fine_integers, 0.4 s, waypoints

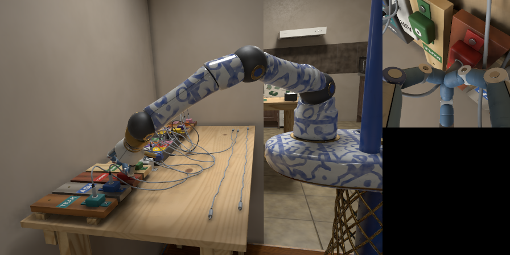R 687 232 86, 57 -51 -64, 37 86 -35, 1, tips 0 -9 133, 5 3 129, -8 6 133. Base. Camera 248 988 395, 25 -94 -23, -97 -24 -6
68705,23176,8632,2976,23318,-6270,65,0,-948,13276,459,277,12895,-831,580,13313,0,0,0

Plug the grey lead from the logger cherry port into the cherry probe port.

68696,23094,7563,2956,23426,-6245,0,0,359,12373,-551,-285,12036,804,-501,11815,1,2,-1
